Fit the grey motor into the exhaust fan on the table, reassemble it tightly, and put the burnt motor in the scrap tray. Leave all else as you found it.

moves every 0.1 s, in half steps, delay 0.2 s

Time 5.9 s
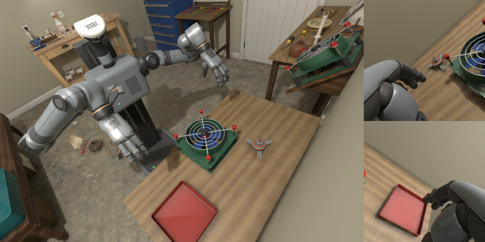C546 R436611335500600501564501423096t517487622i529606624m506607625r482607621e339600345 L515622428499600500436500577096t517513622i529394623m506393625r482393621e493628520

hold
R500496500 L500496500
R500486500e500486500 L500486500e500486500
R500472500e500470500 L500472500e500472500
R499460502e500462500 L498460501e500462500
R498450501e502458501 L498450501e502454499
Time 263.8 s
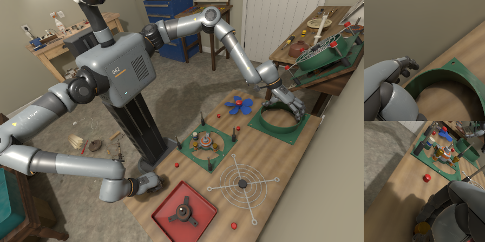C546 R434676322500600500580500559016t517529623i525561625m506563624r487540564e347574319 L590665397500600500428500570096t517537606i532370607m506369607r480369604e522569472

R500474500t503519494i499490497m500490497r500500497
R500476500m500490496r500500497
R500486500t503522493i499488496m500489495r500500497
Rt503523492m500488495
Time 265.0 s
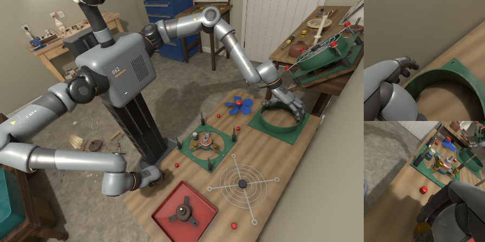C546 R438669327500600500573500569016t517530623i525561625m506563624r487542557e347573319 L590665397500600500428500570096t517537606i532370607m506369607r480369604e522569472

R574480576500450500500
R574480576500450500500t502521493i499489496m500489495
R574480576501452498500
R572480575501452498500t502519494m500490496
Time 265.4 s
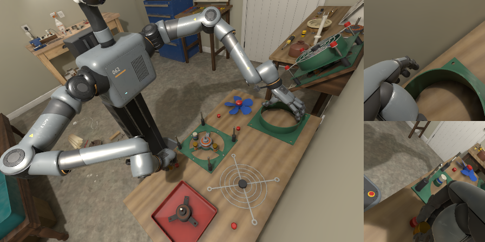C546 R454665343499600500542501591016t517530623i525561625m506563624r486542556e360589314 L590665397500600500428500570096t517537606i532370607m506369607r480369604e522569472

R572480575500450500500
R572480573500450500500
R574480576500450500500e628516525
R574480576500452500500e629506536
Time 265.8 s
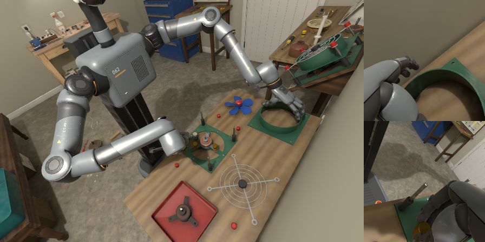C546 R471660360500600500505500600016t517530623i525561625m506563624r486542556e384601314 L590665397500600500428500570096t517537606i532370607m506369607r480369604e522569472

R572480575500452500500t502521493e624502547
R565486569501456498500e612496552
R555496560501462498500
R548516549500468500500
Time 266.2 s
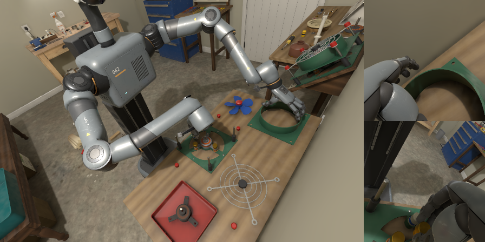C546 R487656376500600500468500595016t517530623i525561625m506563624r486542556e413604321 L590665397500600500428500570096t517537606i532370607m506369607r480369604e522569472

R538534540500472500500
R527540529499480498500
R516536515499490498500
R507522506501496498500
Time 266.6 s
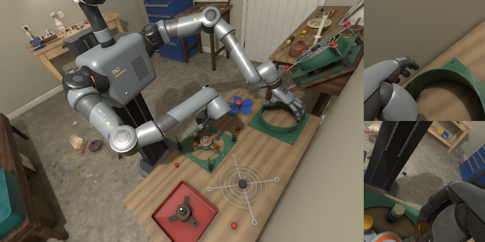C546 R497662387500600500445500584016t516530623i525561625m506563624r486542556e433604336 L590665397500600500428500570096t517537606i532370607m506369607r480369604e522569472

hold
Rt503518494i499491497
R500498500t502515496i499492498m500492497
R500500500
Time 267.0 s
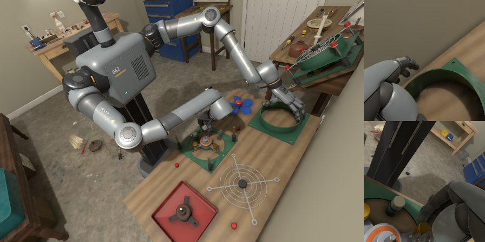C546 R498665388500600500444500583016t516530623i525561625m506563624r486542556e434605338 L590665397500600500428500570096t517537606i532370607m506369607r480369604e522569472

R502506501
R502512501m500493497
R499516502t501514496i500493497
R498518501t501513496
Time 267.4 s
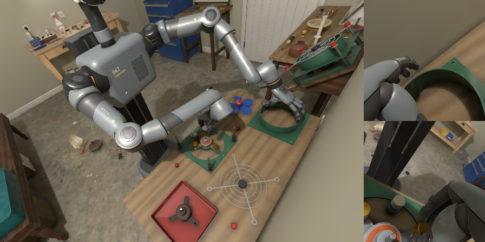C546 R499667388501600500444500583016t517529623i525561625m506563624r486542556e434606338 L590665397500600500428500570096t517537606i532370607m506369607r480369604e522569472

R500516500i500494498m500494498
R500512500t502515496i499492498m500493497
R500506500t502520493i499490497m500490496
Rt502524491i499487495m500488495
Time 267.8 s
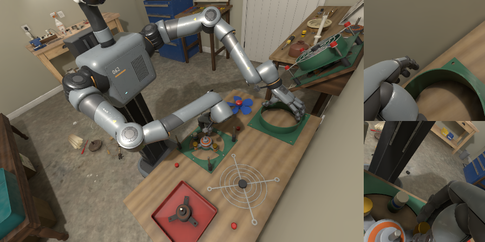C546 R498670388500600500444500583017t517529623i525562625m506563624r486542556e434607339 L590665397500600500428500570096t517537606i532370607m506369607r480369604e522569472

Rt503527490i499486495m500487495
Rt503528489m500486494
R500504500500504500500i499486495
R502504501500522500500t503527489m500487494
R502504499499546502500t503525491i499487496m500488495
R500504500500576500500t502523492i499488496e444516456
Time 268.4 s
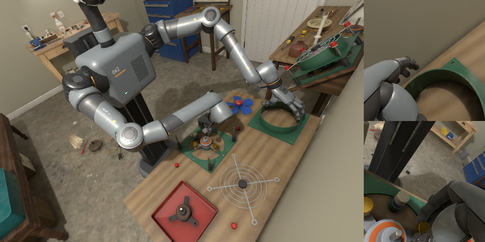C546 R498670388501600500445500583015t517530623i525561624m506563624r486542556e434607339 L590665397500600500428500570096t517537606i532370607m506369607r480369604e522569472

R500504500500598500500t502522492m500489495
R500506500501606498500t502520493i499489496m500490496
R500506500501608498500t502519494i499490496
R500506500501608498500
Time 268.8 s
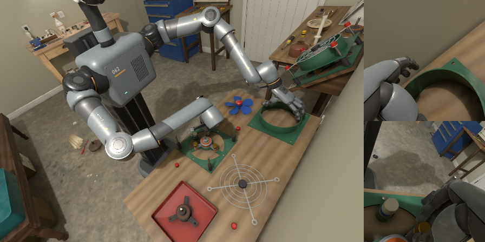C546 R498670388499600499504501600016t517530623i525561625m506563624r486542556e418612329 L590665397500600500428500570096t517537606i532370607m506369607r480369604e522569472

R502506501500606500500t502521493i499489496m500489496e427550501
R501506502502606499500t502524491i499487496m500488495
R499506502501608498500t503527489i499486495m500486494
R501506502501610498500t503528489
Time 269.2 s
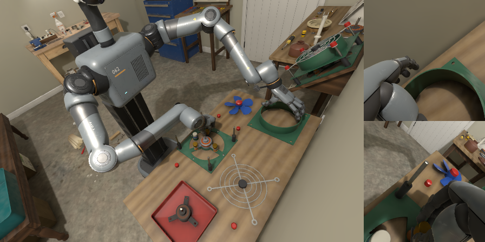C546 R499670389499600499575501566016t517530623i525561624m506563624r486542556e403622329 L590665397500600500428500570096t517537606i532370607m506369607r480369604e522569472

R502506501501606498500i499485495
R502504501500586500500i499486495
R500504500500562500500t503521493i499489497m500489496
Rt501507498i500496499m500496499
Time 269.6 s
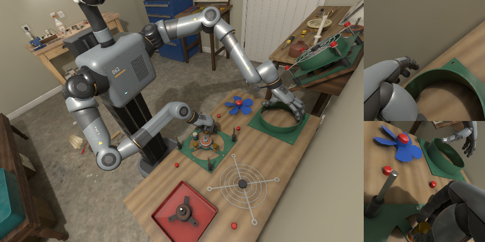C546 R499670389500600501600500502015t516530623i525561624m506563624r486542556e398634341 L590665397500600500428500570096t517537606i532370607m506369607r480369604e522569472

R498500499498504499500t500499500i500501500m500501500
R498500499499494502500t500499500i500501500
R498500499499488502500t500499500i500502500m500501500
R498498499500474500500t500498500m500502500
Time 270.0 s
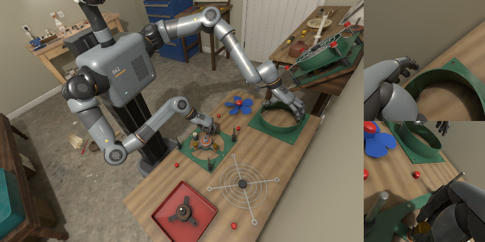C546 R499670389500600500597500476018t516529623i525562625m506565625r486542556e399639348 L590665397500600500428500570096t517537606i532370607m506369607r480369604e522569472

R498500499500456500500t500494500i501507500m500505500r500499502
R498500499500434500500t500491500i501512499m500510499r500499505
R499498498500414500500t501493500i501509499m500507499r500500506
R499498498502406501500i500504500m500503500r500499506
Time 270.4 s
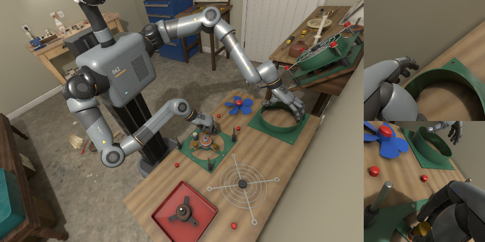C546 R499670389500600500600500496024t516526623i525565625m506568625r487542557e398636343 L590665397500600500428500570096t517537606i532370607m506369607r480369604e522569472

R501496496502408501500r500499505
R505492497502426501500r500499504
R508492500502446501500
R506494502500470500500
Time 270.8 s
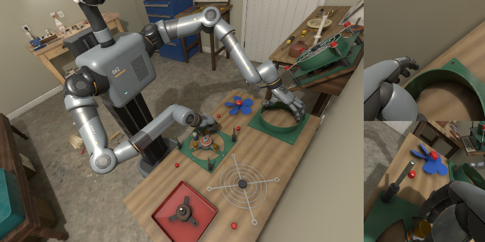C546 R499670388500600499576500565038t517519623i526574625m506574624r487541565e405619327 L590665397500600500428500570096t517537606i532370607m506369607r480369604e522569472

hold
hold
hold
R503502511
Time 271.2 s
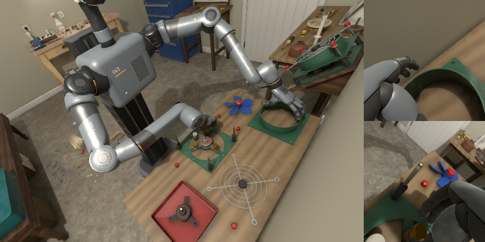C546 R500669389500600500562500578038t517519623i526574625m506574624r487540566e408616326 L590665397500600500428500570096t517537606i532370607m506369607r480369604e522569472

R506506523
R502504530
R499500533
R509500534t501506500
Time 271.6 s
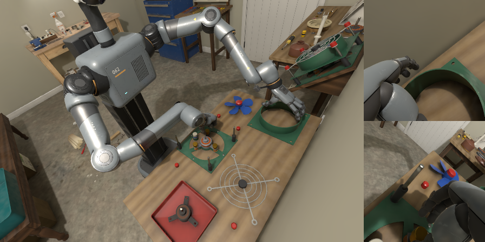C546 R500669391500600500562500578040t517517623i526574625m506574624r487540566e409617327 L590665397500600500428500570096t517537606i532370607m506369607r480369604e522569472

R523500530t501509500 L499500504
R533498514t499512500
R539498495t496512500
R533498474t494508499
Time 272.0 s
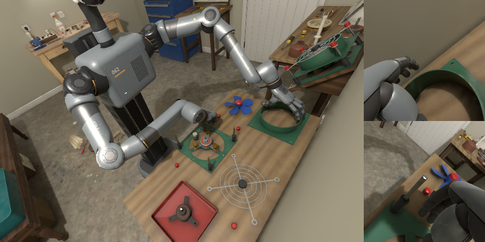C546 R501670397499600500563501578044t520513624i526574625m506574624r487540566e413618330 L589664397500600500428500570096t517537606i532370607m506369607r480369604e522569472

R513500462t495502500 L502502494
R492500464t497499500
R479500473t498496500
R468502489t500492501
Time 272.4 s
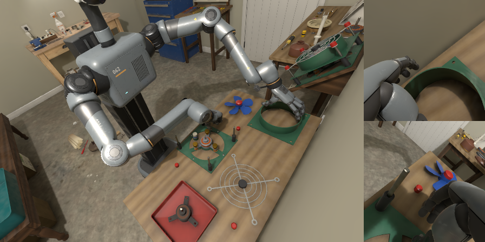C546 R507670394500600500562500578030t516527623i526574625m506574624r487540566e416617331 L590665397499600500428500569096t517537606i532370607m506369607r480369604e522569472

R464502502t502490501
R469502520t505491501
R479500536t508495501
R497500539t508500500
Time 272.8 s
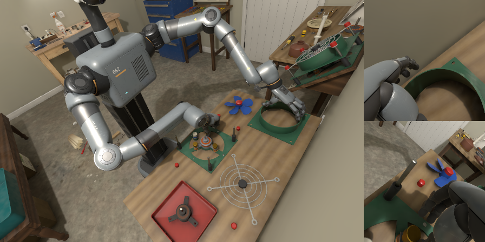C546 R503670390500600499562500578036t510521623i526574625m506574624r487540566e410617328 L590665397499600500428499570096t517537606i532370607m506369607r480369604e522569472

R517498536t506504500 L501500504
R529498523t502507500
R535498508t499510499 L501502502
R533498487t496511499
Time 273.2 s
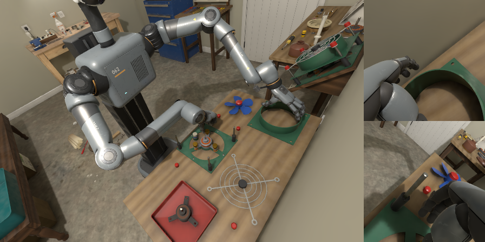C546 R501670396500600499563501578047t521511624i526574625m506574624r487540566e412618330 L589665397500600500428500570096t517537606i532370607m506369607r480369604e522569472

R525498470t492508499
R507500460 L502500494
R488504463t492496501 L500500494
R472504475t494491501
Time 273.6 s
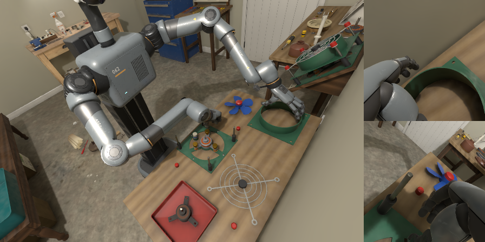C546 R507669395500600500563500578030t521528622i526574625m506574624r487540566e415617331 L590665398500600500428500569096t517537606i532370607m506369607r480369604e521569472

R464504489t496487502
R464504510t500485502e480500490
R469504528t505488502
R489500536t507495501
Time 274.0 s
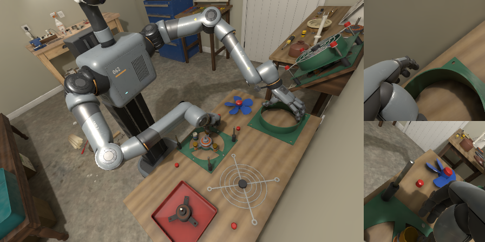C546 R503670390500600499562500578035t509522622i526574625m506574624r487540566e410617328 L590665397499600500428499570096t517537606i532370607m506369607r480369604e522569472

R508500538t506501501
R525498528t505505500 L501500504
R533498516t502510500
R536498498t498514499
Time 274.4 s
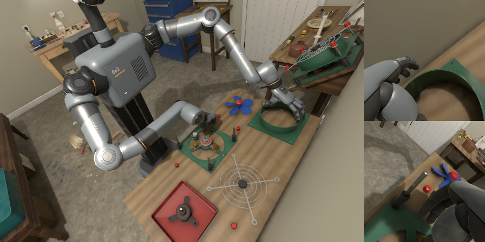C546 R500670395500600499563501578049t516508624i526574625m506574624r487540566e411618329 L589665397500600500428500570096t517537606i532370607m506369607r480369604e522569472

R533498479t496514499
R519498462t493510499 L504504499
R500500458500498500500t492501500 L503504497
R479504465t490496501 L498500493
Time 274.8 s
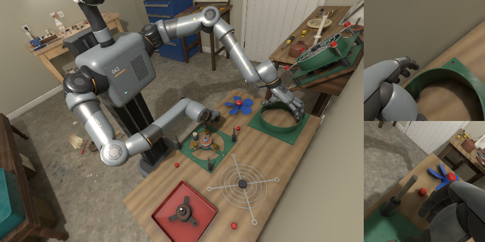C546 R507670396500600500563500578032t524525623i526574625m506574624r487540566e416617331 L590665398500600500428500569096t517537606i532370607m506369607r480369604e521569473

R467504478t491489502
R461504497t495484503 L497496497
R464504517t501481503
R476506533t504484502 L498498501
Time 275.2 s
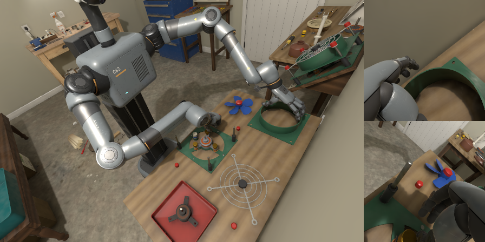C546 R505669390500600500562500578023t512534621i526574625m506574624r487540566e412616328 L590665397499600500428499569096t517537606i532370607m506369607r480369604e522569472

R495506538t508493501
R515500534t508500500
R528500527t508507500 L503502505
R535500510t506514500 L503502505
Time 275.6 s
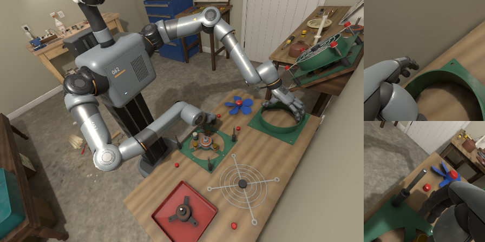C546 R500670395499600500562501578052t512506624i526574625m506574624r487540566e412618330 L589665396500600500428500570096t517537606i532370607m506369607r480369604e522569472

R535498494t501521500
R530498477t498524500
R518498468t492527499
R504498466t488528498
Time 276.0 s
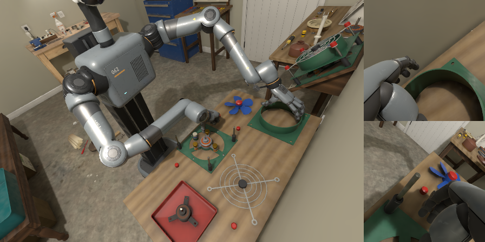C546 R504670396498600500563501578055t530502623i526574625m506574624r487540566e415617331 L589664397500600500428500570096t517537606i532370607m506369607r480369604e521569472

R494500469t484526497
R488500484t482522497 L506504495
R485498502t483519496 L504504495
R491498522t487517496
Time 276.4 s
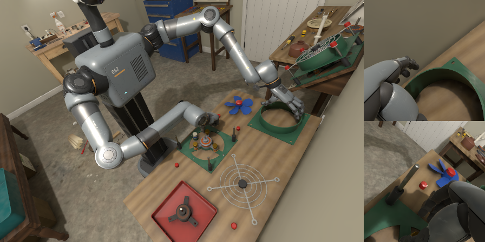C546 R502670391499600500563501577040t532517624i526574625m506574624r487540566e412617329 L589664398500600500428500570096t517537606i532370607m506369607r480369604e521569473

R499498531t489515496
R495494517
R495490494t496517496 L503502505
R517490472t499516497
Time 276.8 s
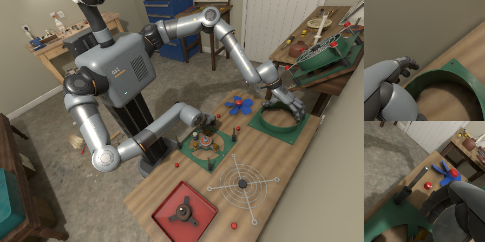C546 R498670393499600500563501578038t512519623i526574625m506574624r487540566e408618328 L589665396500600500428500570096t517537606i532370607m506369607r480369604e522570472

R536490463t500512497
R522492481t501509498
R492500506t503501500 L501502498
R485500510t504490503
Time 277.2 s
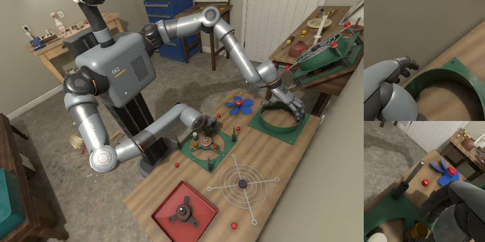C546 R502669387500600500563500578025t510533621i526574625m506574624r487540566e409616326 L590665397500600500428500570096t517537606i532370607m506369607r480369604e522569472

Rt506488503 L498496499
Rt508489502
Rt505493501
R501502502t501497500
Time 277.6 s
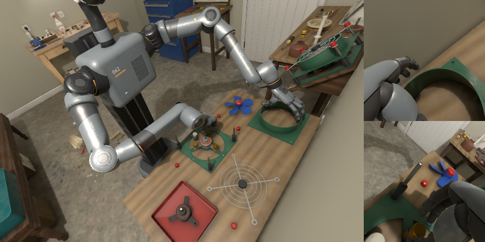C546 R499669389500600500562500578034t515523623i526574625m506574624r487540566e408616326 L590665397500600500428500569096t517537606i532370607m506369607r480369604e522570472

R500504515
R500508527t499501500
R501506532
R501502532
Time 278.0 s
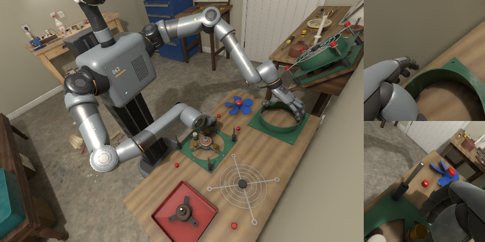C546 R500670390499600500562500578039t518519623i526574625m506574624r487540566e408617327 L590665397500600500428500570096t517537606i532370607m506369607r480369604e522570472

R512498529
R524498524t499506499
R533498508t498507499 L501502502
R534498491 L501502502
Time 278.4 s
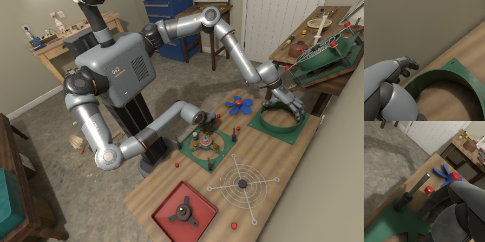C546 R501671397499600500562500578042t519515624i526574625m506574624r487540566e413619331 L590665397500600500428500570096t517537606i532370607m506369607r480369604e522570472

R527498472t495504500
R513500462t494499500 L499500496
R494502463t495495501
R479504467t496491501
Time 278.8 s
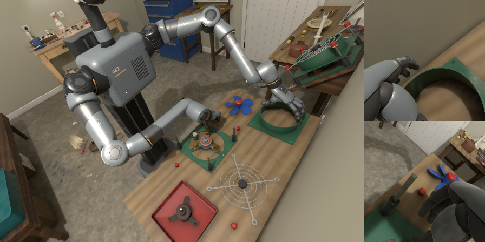C546 R506670396499600500562500578030t519528623i526574625m506574624r487540566e415617331 L590665398500600500428500569096t517537606i532370607m506369607r480369604e522570472

R468504480t499487502
R459504496t502483502 L498498499
R464504517t506484502
R476502531t509492501
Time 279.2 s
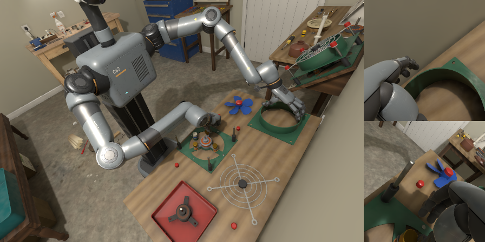C546 R504670390500600500562500578029t510529622i526574625m506574624r487540566e412617329 L590665397499600500428499569096t517537606i532370607m506369607r480369604e522569472

R499500533t506498501
R516500530t503503500 L503502505
R527500516t500506500
R532500505t498509499 L500500500
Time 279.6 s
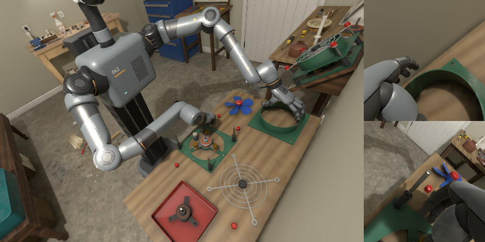C546 R499670395500600500562500578045t517512624i526574625m506574624r487540566e410619329 L589665397500600500428500570096t517537606i532370607m506369607r480369604e522570472

R531498488t496509499
R525500470t493507499
R511502462t492501500
R493504458 L499502496
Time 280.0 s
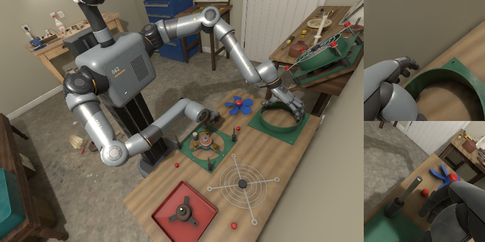C546 R506670397499600500563500578034t521524623i526574625m506574624r487540566e416618332 L590664398500600500428500570096t517537606i532370607m506369607r480369604e521569472

R477504466t495492501
R467504476t497487502
R472502473t500481503e477490481
R477500470t502476504
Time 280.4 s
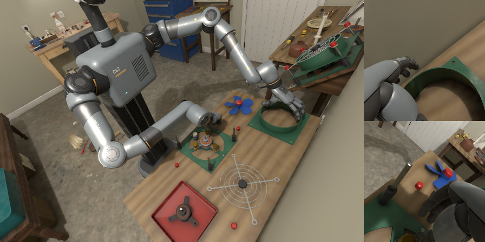C546 R505670392500600500562500578023t514535621i526574625m506574624r487540566e413617330 L590665397499600500428500569096t517537606i532370607m506369607r480369604e522570472

R473502484t504475503 L497496495
R476498505t504492501 L499498498
R483504508t504494501
hold
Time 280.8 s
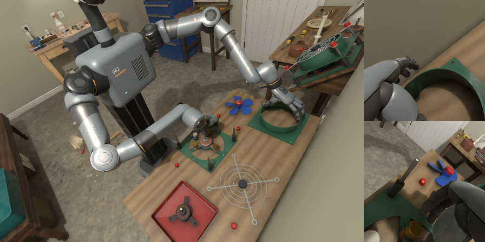C546 R500669388500600500562500578041t514516623i526574625m506574624r487540566e408616326 L589665396500600500428500570096t517537606i532370607m506369607r480369604e522570472

R500504500t503502500 L501500502
Rt503503500
Rt502504500i500497500m500497500 L499500502
R498506499500504500500t501510500i499491500m500492500
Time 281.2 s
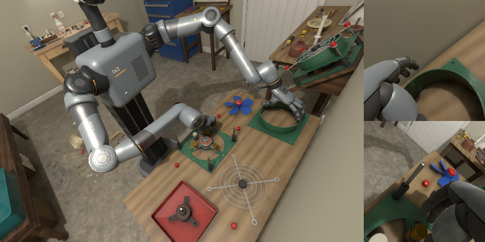C546 R499669389500600500562500578045t516513624i526574625m506574624r487540566e408616326 L590665397500600500428500570096t517537606i532370607m506369607r480369604e522570472

R496508499500510500500t500514500i499488500m500488500
R496508499502512501500i499489500m500488500 L500500500
R501504498502512499500t500513500m500495500
R499502498501512498500t500503499i500498499m500499499 L499498498
